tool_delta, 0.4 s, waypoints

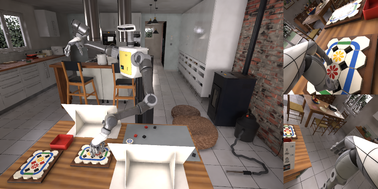R -572 165 1334, 0 100 0, -80 0 -60, 104, tips 9 -10 133, 25 112 135, 7 113 135, -11 113 131. L -286 728 783, -1 100 -2, 71 2 70, 31, tips 13 -17 134, 17 -81 136, 7 -48 68, -11 -46 60. Base. Camera 1609, 0 37 93, 100 -1 0

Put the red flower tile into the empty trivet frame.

R500499500500500500500 L500500500500500500507t499504500i500495500m500500501r500501501 B500500500
